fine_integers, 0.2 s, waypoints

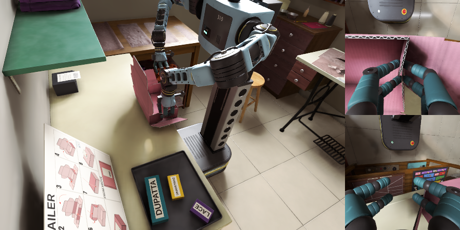R 273 -221 844, 4 34 -94, -1 94 34, 41, tips 19 -29 117, 19 28 117, -19 28 117, -19 -27 117. L 393 110 841, 7 0 -100, 0 100 0, 0, tips 18 3 127, 19 -10 128, -19 -7 127, -19 7 128. Base. Camera 690 719 1517, -35 -62 -71, -90 42 7
27258,-22070,84449,-73,30530,5357,4085,1860,-2919,11651,1857,2787,11733,-1857,2760,11723,-1857,-2729,11671,39285,11033,84093,-78,30762,-35,0,1809,343,12744,1857,-1044,12830,-1857,-654,12734,-1857,718,12768,0,0,0

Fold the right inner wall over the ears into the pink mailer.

28284,-26385,84914,-24,30484,6216,3619,1860,-2919,11551,1857,2887,11633,-1857,2860,11623,-1857,-2729,11571,39322,11090,83831,-73,30802,-16,0,1834,-753,12124,1857,146,12340,-1857,635,12044,-1857,-663,12031,-1,5,-1
